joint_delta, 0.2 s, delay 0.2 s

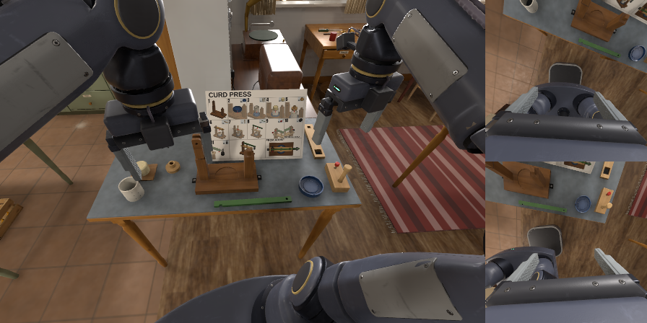R joints 50 -15 38 84 -11 103 -16, 297 -332 430, 0 0 -100, 0 -100 0, 110. L joints -44 16 12 75 -15 106 53, 309 11 443, 0 0 -100, 0 -100 0, 110. Torso joints 503. Base. Head -19 48. Camera 46 -26 714, 63 -21 -75, -32 -95 0

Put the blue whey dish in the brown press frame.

R501503499498499501499500 L499503500498500500501500 B504491500
